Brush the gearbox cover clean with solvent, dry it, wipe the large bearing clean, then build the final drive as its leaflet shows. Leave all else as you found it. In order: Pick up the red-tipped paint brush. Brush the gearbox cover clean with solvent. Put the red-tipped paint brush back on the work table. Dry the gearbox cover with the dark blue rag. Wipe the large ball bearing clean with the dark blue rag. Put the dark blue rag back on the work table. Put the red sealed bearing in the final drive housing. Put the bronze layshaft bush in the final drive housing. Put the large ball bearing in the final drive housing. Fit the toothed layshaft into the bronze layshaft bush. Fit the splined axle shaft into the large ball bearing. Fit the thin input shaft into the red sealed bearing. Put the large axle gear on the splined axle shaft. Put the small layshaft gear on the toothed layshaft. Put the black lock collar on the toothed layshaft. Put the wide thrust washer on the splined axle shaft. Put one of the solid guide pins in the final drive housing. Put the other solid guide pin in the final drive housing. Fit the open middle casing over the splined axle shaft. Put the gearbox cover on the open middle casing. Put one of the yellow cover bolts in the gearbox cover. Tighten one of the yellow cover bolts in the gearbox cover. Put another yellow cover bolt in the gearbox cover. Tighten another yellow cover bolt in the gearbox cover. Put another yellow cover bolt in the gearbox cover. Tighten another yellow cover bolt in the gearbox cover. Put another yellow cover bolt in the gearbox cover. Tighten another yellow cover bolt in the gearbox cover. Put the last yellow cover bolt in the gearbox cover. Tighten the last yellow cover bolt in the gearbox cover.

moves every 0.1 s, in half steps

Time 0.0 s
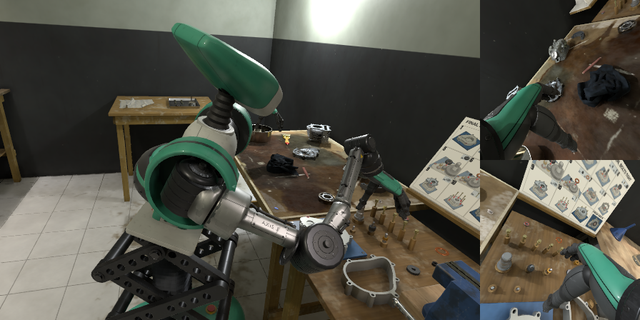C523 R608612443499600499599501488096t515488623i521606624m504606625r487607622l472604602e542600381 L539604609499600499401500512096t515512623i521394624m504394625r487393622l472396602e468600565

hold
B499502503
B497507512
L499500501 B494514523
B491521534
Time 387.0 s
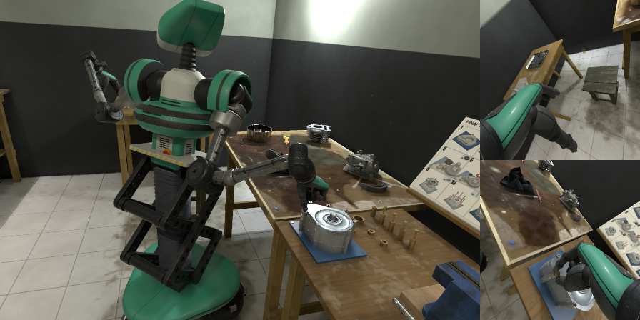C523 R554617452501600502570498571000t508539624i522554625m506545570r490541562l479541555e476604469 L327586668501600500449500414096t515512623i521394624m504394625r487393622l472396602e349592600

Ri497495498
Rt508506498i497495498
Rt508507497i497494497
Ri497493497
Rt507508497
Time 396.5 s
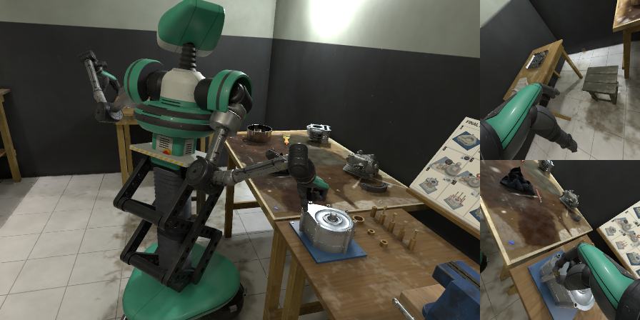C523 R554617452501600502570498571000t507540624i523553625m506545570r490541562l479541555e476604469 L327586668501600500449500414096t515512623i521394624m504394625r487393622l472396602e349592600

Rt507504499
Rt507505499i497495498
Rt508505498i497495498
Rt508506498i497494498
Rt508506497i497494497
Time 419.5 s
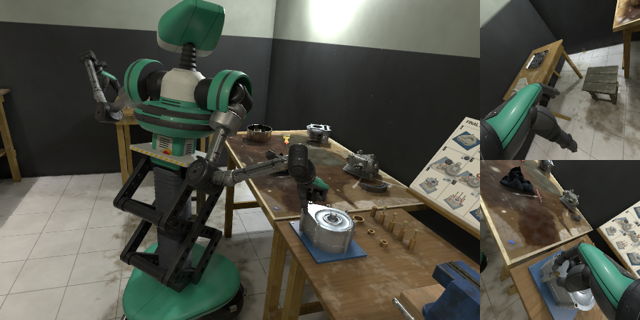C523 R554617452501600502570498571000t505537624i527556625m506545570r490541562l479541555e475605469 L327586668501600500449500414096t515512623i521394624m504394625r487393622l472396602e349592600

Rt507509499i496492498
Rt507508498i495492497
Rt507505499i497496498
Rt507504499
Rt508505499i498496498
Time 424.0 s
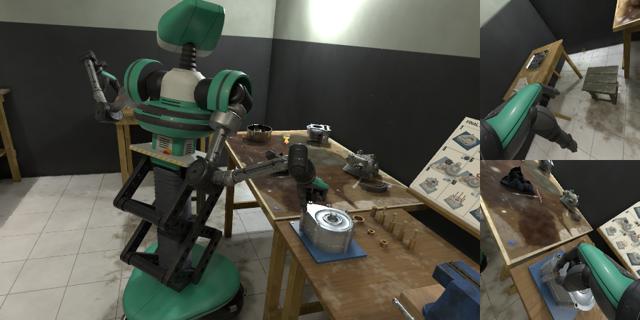C523 R554617452501600502570498571000t509538624i521555625m506545570r490541562l479541555e475605469 L327586668501600500449500414096t515512623i521394624m504394625r487393622l472396602e349592600

Ri497494497
Rt508507497i497494497
Rt508508497i498493497
hold
Rt504500500i499500500
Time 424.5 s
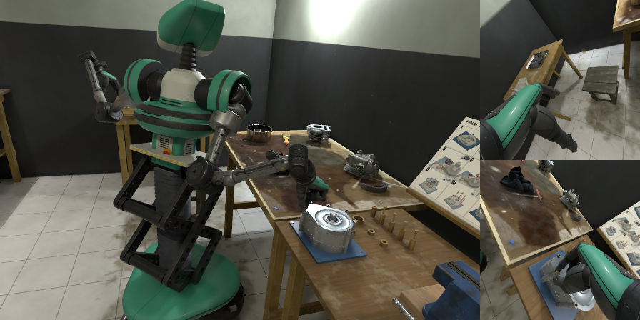C523 R554617452501600502570498571000t514536624i517557625m506545570r490541562l479541555e475605469 L327586668501600500449500414096t515512623i521394624m504394625r487393622l472396602e349592600

Rt503497500i499503500
Rt502496500i499505500
Rt499497500i500503500
Rt494499500i505501500
Rt490502500i509498500
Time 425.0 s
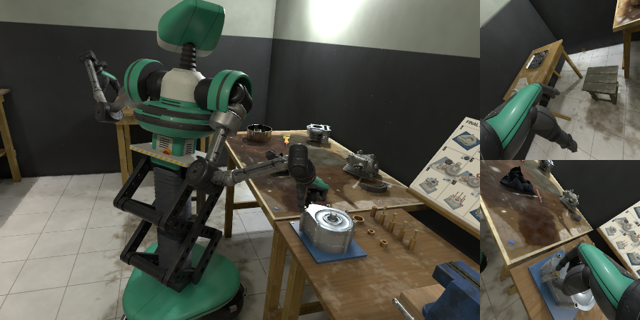C523 R554617452501600502570498571006t513532624i519560625m506545570r490541562l479541555e475605469 L327586668501600500449500414096t515512623i521394624m504394625r487393622l472396602e349592600

R500500500t490505500i510496500
Rt494506500i505495500
Rt501507499i500493499
Rt506508499i496491498
Rt507508498i495491497
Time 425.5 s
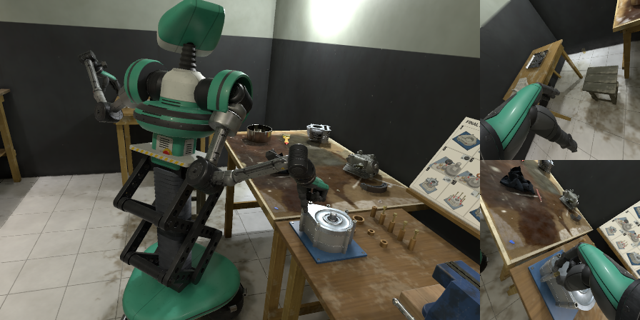C523 R554617451501600502570498571000t507540624i524553625m506545570r490541562l479541555e475605469 L327586668501600500449500414096t515512623i521394624m504394625r487393622l472396602e349592600

Rt507505499i497495498
hold
Rt508505499i498496498
Ri497495498
Rt508506498i496495498
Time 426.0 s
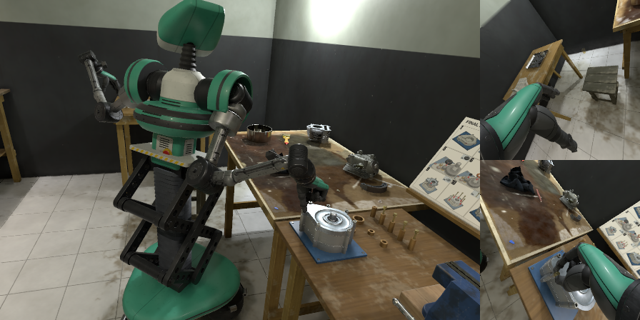C523 R554617452501600502570498571000t509538624i521555625m506545570r490541562l479541555e475605469 L327586668501600500449500414096t515512623i521394624m504394625r487393622l472396602e349592600

Rt508506497
Rt508507497i497493497
Rt508508497
hold
Rt503499500i499502500
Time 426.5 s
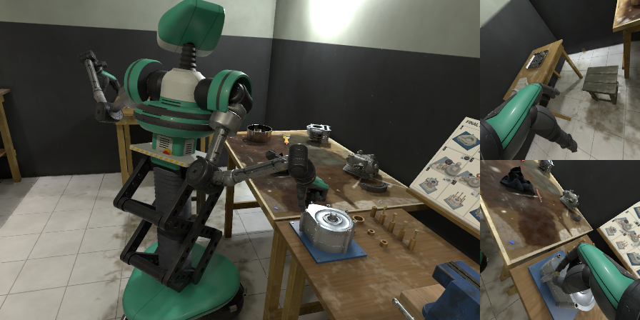C523 R554617452501600502570498571000t515536624i516557625m506545570r490541562l479541555e475605469 L327586668501600500449500414096t515512623i521394624m504394625r487393622l472396602e349592600

Rt502496500i500505500
Rt501496500
Rt496497500i503503500
Rt491500500i507499500
Rt489504500i509496500
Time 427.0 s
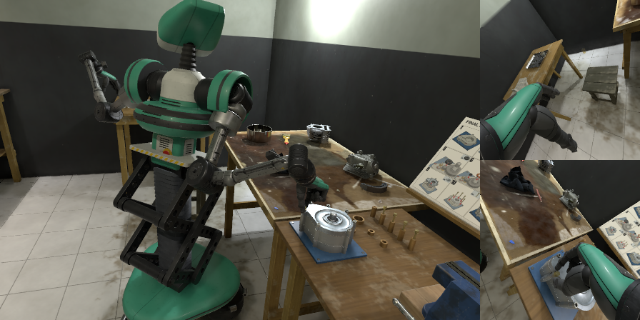C523 R554617452501600502570498571006t510532624i521560625m506545570r490541562l479541555e475605469 L327586668501600500449500414096t515512623i521394624m504394625r487393622l472396602e349592600

Rt492506500i507494500
Rt498507499i502494499
Rt504508499i498493498
Rt507509499i496492498
Rt508505500i497495499
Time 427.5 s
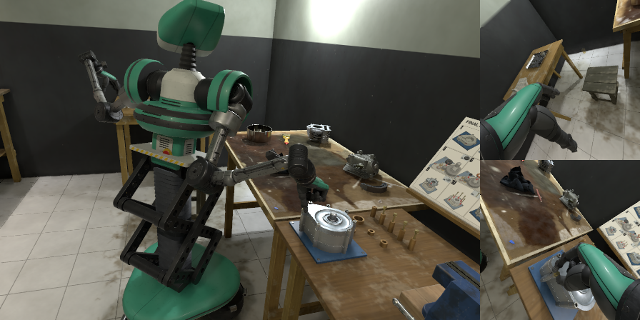C523 R554617452501600502570498571000t507540624i524553625m506545570r490541562l479541555e475605469 L327586668501600500449500414096t515512623i521394624m504394625r487393622l472396602e349592600

hold
Rt507504499i497496498
Rt508505498
Ri497495498
Rt508506497i497494497
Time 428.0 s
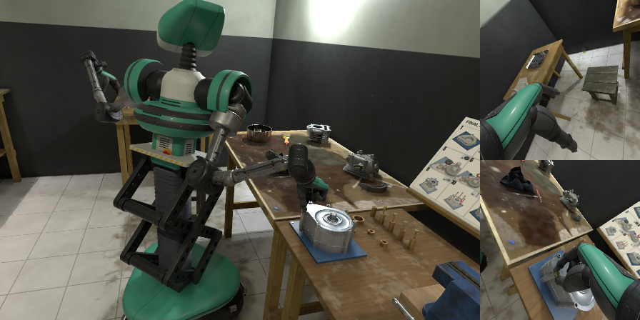C523 R554617452501600502570498571000t510538624i520555625m506545570r490541562l479541555e475605469 L327586668501600500449500414096t515512623i521394624m504394625r487393622l472396602e349592600

Rt508507497i497494497
hold
Rt507508498
Rt504500500i499501500
Rt503497500i498504500
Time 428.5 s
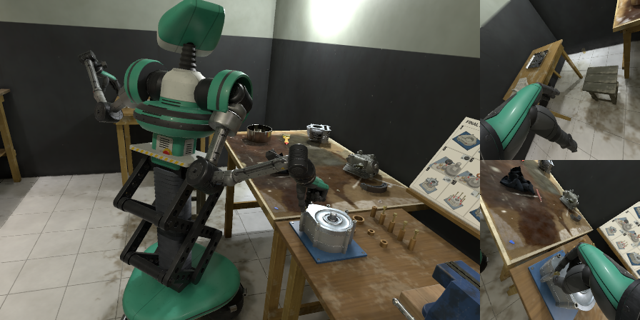C523 R554617452501600502570498571001t515536624i517558625m506545570r490541562l479541555e475605469 L327586668501600500449500414096t515512623i521394624m504394625r487393622l472396602e349592600

Rt503495500i499505500
Rt499497500i501503500
Rt494499500i506501500
Rt490503500i509497500
R500500500t490505500i509495500
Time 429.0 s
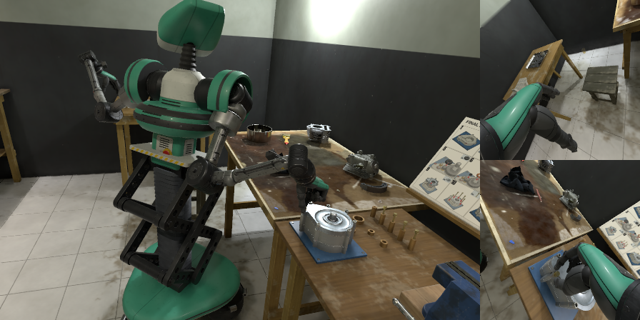C523 R554617452501600502570498571004t509534624i524559625m506545570r490541562l479541555e475605469 L327586668501600500449500414096t515512623i521394624m504394625r487393622l472396602e349592600

Rt495506500i504494500
Rt501507499i499493499
Rt506509499i496491498
Rt507508499i496492498
Rt507505499i497495498
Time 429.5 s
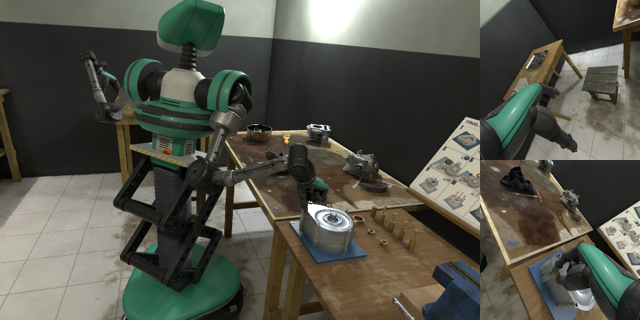C523 R554617452501600502570498571000t507540624i524553625m506545570r490541562l479541555e475605469 L327586668501600500449500414096t515512623i521394624m504394625r487393622l472396602e349592600

Rt507505499i497496498
Rt508505499
Rt508505498i497495497
Rt509506498
Ri497494497
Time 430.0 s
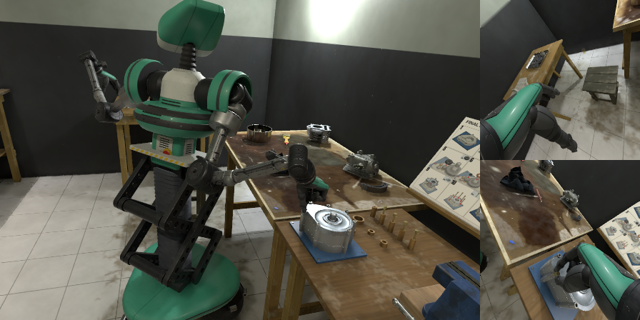C523 R554617452501600502570498571000t510538624i520555625m506545570r490541562l479541555e475605469 L327586668501600500449500414096t515512623i521394624m504394625r487393622l472396602e349592600

Rt508507498i497493498
Rt508508497
hold
Rt506498500i499503500
Rt506495500i498506500
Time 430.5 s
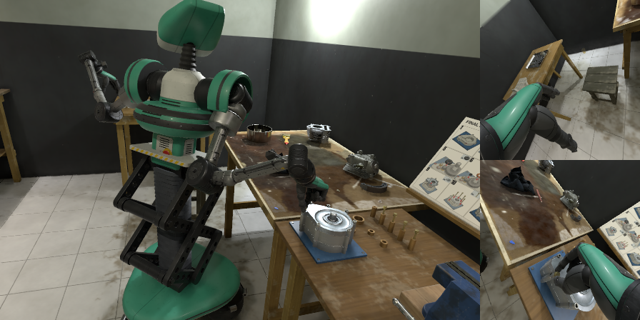C523 R554617452501600502570498571002t513535624i517557625m506545570r490541562l479541555e475605469 L327586668501600500449500414096t515512623i521394624m504394625r487393622l472396602e349592600

Rt504496500i499505500
Rt497498500i504502500
Rt491501500i508499500
Rt490505500i510496500
Rt493506500i506495500
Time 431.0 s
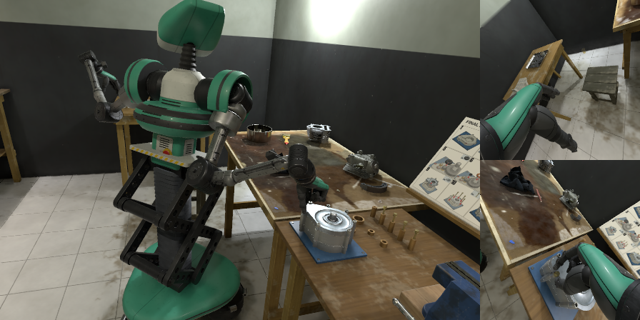C523 R554617452501600502570498571002t506535624i525558625m506545570r490541562l479541555e475605469 L327586668501600500449500414096t515512623i521394624m504394625r487393622l472396602e349592600

Rt499507500i501494499
Rt505508499i497492498
Rt507509498i495491497
Rt508505499i497494498
Ri497495498
hold
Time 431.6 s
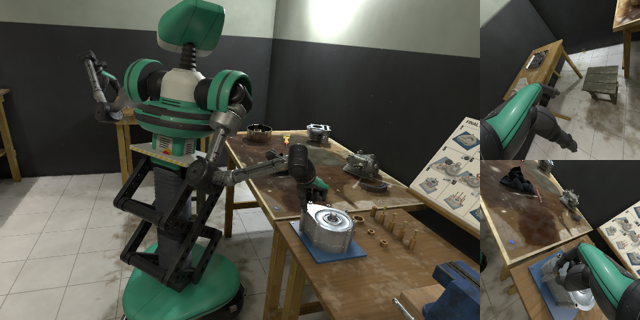C523 R554617452501600502570498571000t508539624i522554625m506545570r490541562l479541555e475605469 L327586668501600500449500414096t515512623i521394624m504394625r487393622l472396602e349592600

Rt507505498i497495497
Rt508506498i497494498
Rt509506498i497494498
Rt509507498i497494498
Ri498493497
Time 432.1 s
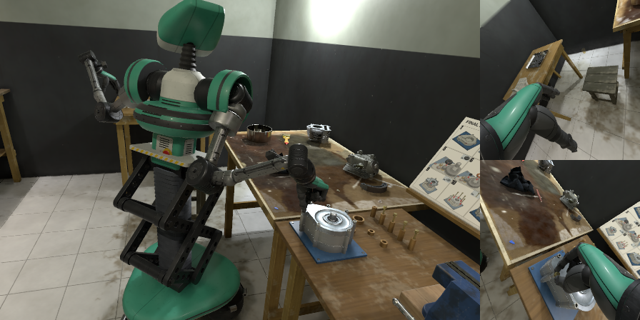C523 R554617452501600502570498571000t510537624i518556625m506545570r490541562l479541555e475605469 L327586668501600500449500414096t515512623i521394624m504394625r487393622l472396602e349592600

hold
Rt507506498i500494498
Rt506501499i499499499
Rt507496500i499505500
Rt506495500i499505500
Rt503497500
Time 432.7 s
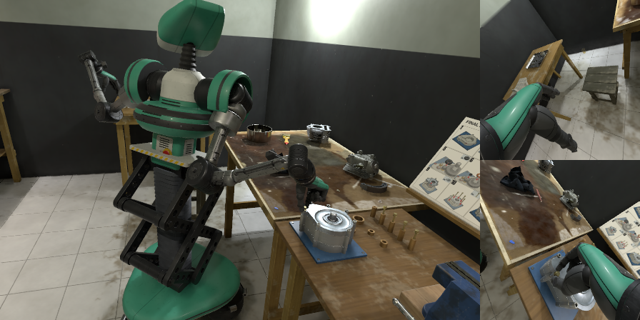C523 R554617452501600502570498571005t517533624i516560625m506545570r490541562l479541555e475605469 L327586668501600500449500414096t515512623i521394624m504394625r487393622l472396602e349592600

Rt500498500
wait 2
Rm500499501
Rt498500500i499501500m500498504r500499503l500498503
hold
R500496500t499499500i499503500r500499503l500498503
R500478500m500500501r500500502l500500502
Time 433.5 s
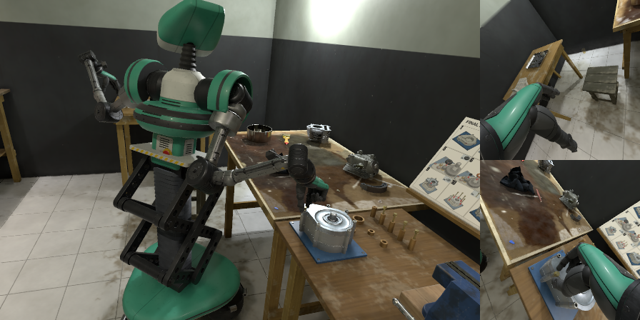C523 R554617452501600502570498571007t515531624i515562625m506543574r490540565l478539559e475605469 L327586668501600500449500414096t515512623i521394624m504394625r487393622l472396602e349592600

R510462502e500476473
R546470512e520470460
R587486521
R611500527
R618506528
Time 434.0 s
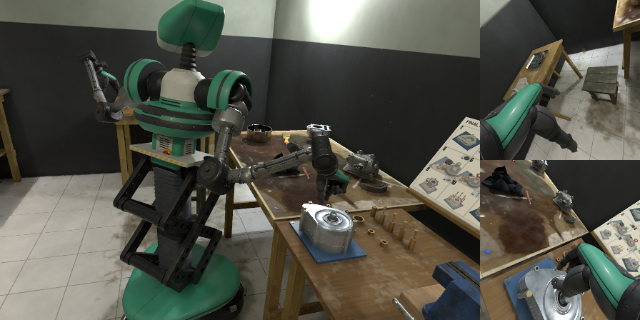C523 R573612456500600502570498571008t515530624i515563625m506544574r490540566l478539559e485600461 L327586668501600500449500414096t515512623i521394624m504394625r487393622l472396602e349592600

R619508530
R619506530499500499500
R619506530
R619508530
R619508530
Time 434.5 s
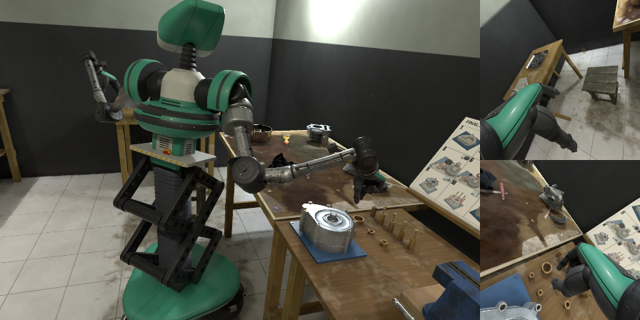C523 R604614464499600502570499572008t515530624i515563625m506544574r490540566l478539560e510596458 L327586668501600500449500414096t515512623i521394624m504394625r487393622l472396602e349592600

R616508530499500499500
R609506528
R597508523
R569514516
R541518509
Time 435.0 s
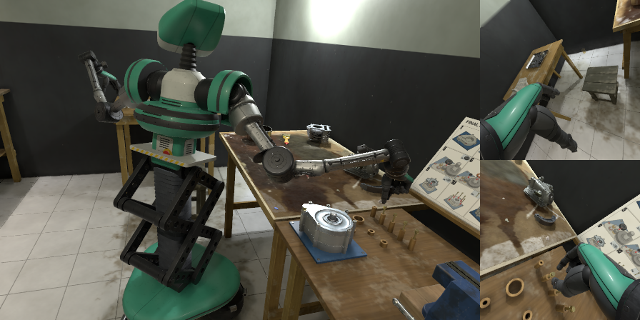C523 R627618469499600501570500572008t515530624i515563625m506544574r490540566l478539560e532588462 L328586668501600500449500414096t515512623i521394624m504394625r487393622l472396602e349592600

R517512504
hold
hold
R499512501499500499500
R499526501496500498500
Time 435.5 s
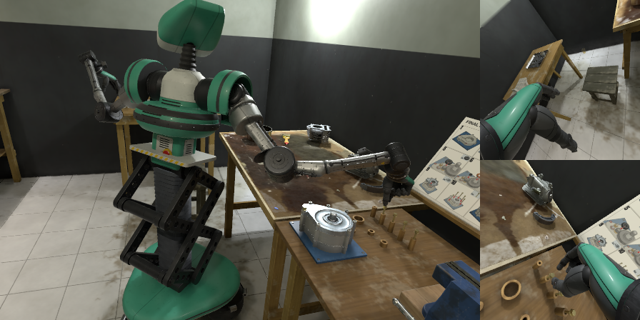C523 R628620470500600500570500572008t515530624i515563625m506544574r490540566l478539560e533588462 L327586668501600500449500414096t515512623i521394624m504394625r487393622l472396602e349592600

R499528501
R500522500
R500512500
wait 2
R500500500t500502500i500498500
Rt500504500i500496500
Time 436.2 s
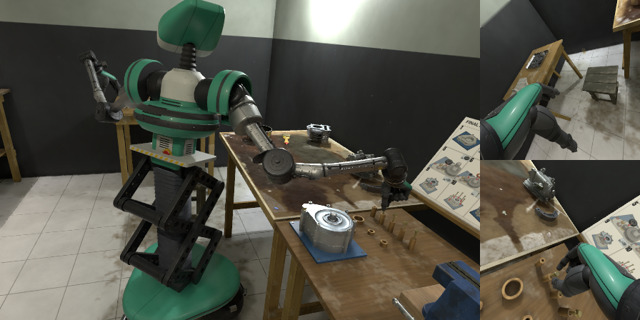C523 R628624470500600499570500572007t515531624i515563625m506544574r490540566l478539560e532590463 L327586668501600500449500414096t515512623i521394624m504394625r487393622l472396602e349592600

hold
Rt500503500i501496500
Rt500503500i501496500
Ri501496500
Rt500501499i500498499
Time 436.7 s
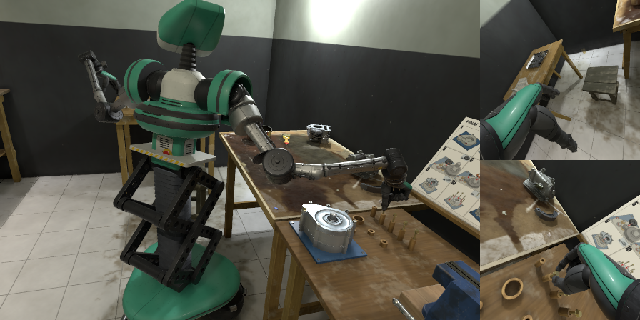C523 R628624470501600499570500572001t515535624i516558626m506544574r490540566l478539560e532590463 L327586668501600500449500414096t515512623i521394624m504394625r487393622l472396602e349592600

Rt501505498i501495498m500500498r500500498l501500499
Rt501510497i501491497m500500497r500500497l501500497
Ri501491497m500500497
Rt501510497i501491497m500500497r500500497l501500497
Ri502490496m500500497r500500497
